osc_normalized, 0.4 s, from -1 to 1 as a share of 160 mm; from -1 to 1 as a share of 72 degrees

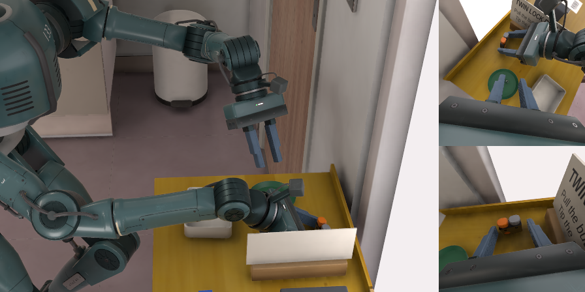R 739 8 18, 64 51 -57, 62 -78 0, 60. L 607 67 111, 46 -35 -81, -60 -80 1, 28. Base. Camera 954 -911 920, -33 73 -60, 91 42 1

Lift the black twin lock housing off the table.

[0.000, 0.002, -0.001, 0.000, 0.000, 0.000, 0.75, 0.000, 0.000, 0.000, 0.000, 0.000, 0.000, 0.48, 0.000, 0.000, 0.000]
